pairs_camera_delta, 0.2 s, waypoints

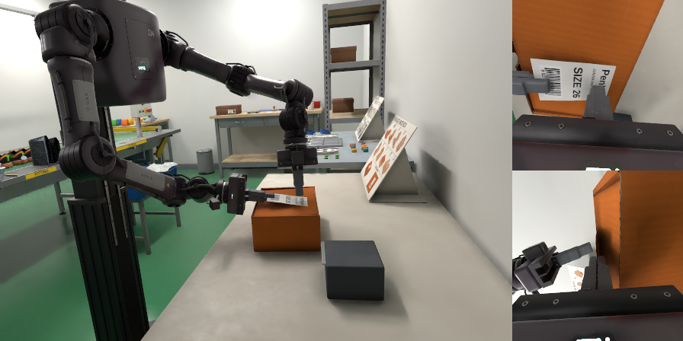R 41 77 975, 99 10 -8, -7 97 24, 0. L 123 60 966, 7 100 -1, 100 -7 -4, 0. Base. Camera 1224, -7 -97 -23

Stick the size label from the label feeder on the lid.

R: position x=+0 y=+5 z=+1 rotation rx=+0.0 ry=+0.0 rz=+0.1 grip=-1 | L: position x=+0 y=+9 z=+3 rotation rx=+0.0 ry=-0.1 rz=+0.0 grip=+1 | base forward=+0 left=+0 turn_left=+0.0
